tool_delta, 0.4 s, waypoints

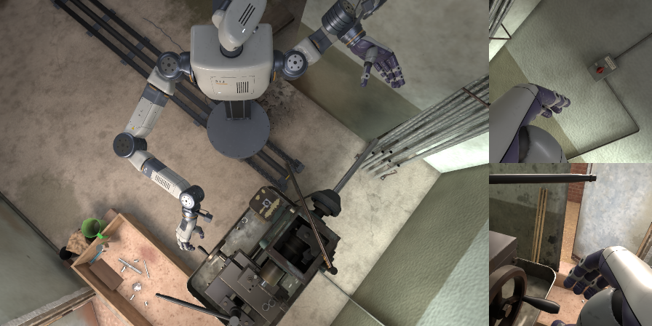R -196 1185 -109, 29 84 -45, -65 -17 -74, 40, tips 15 19 124, 21 75 125, 4 75 125, -12 75 122, -28 77 110. L 386 748 366, 9 14 -99, -98 -18 -12, 96, tips 15 12 123, 21 -106 124, 4 -106 125, -13 -107 122, -28 -104 102. Camera 1408, 0 98 18, 100 0 0

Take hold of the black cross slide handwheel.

R493515605483479490499t500500500m500500500r500500500l500500500 L500500500500500500500
